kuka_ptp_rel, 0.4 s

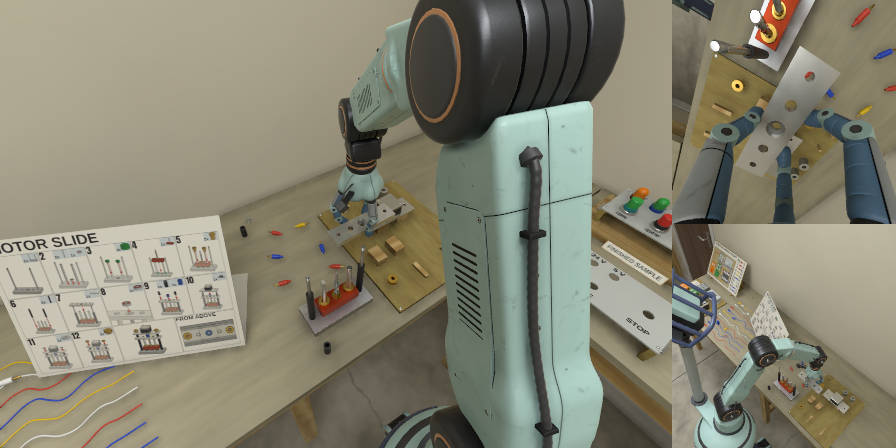R joints 19 19 105 2 51 -20, 427 -152 159, -4 -1 -100, 100 0 -4, 51, tips 0 -36 155, 28 16 146, -28 17 146. Torso joints 278. Base. Camera 39 167 696, 56 -37 -74, -55 -84 0

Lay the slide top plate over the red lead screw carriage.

PTP_REL {A1 -8.54, A2 -7.18, A3 3.04, A4 -1.24, A5 4.76, A6 9.38}
GRIP(36.7)
